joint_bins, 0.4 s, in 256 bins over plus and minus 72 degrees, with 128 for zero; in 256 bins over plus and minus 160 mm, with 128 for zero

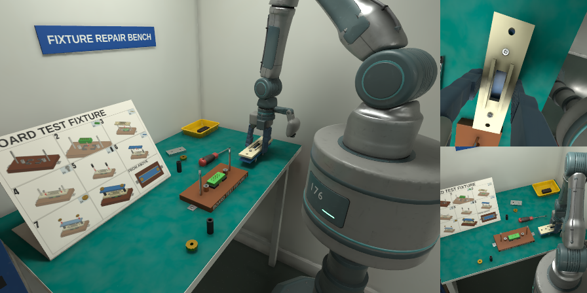R joints 74 41 131 -3 7 -107, 139 -379 46, -1 -1 -100, -60 80 0, 55. Torso joints 257. Base. Camera 589 408 483, -29 -85 -43, -95 32 0

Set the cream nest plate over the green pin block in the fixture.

119 111 133 130 141 134 139 128 128 128 128
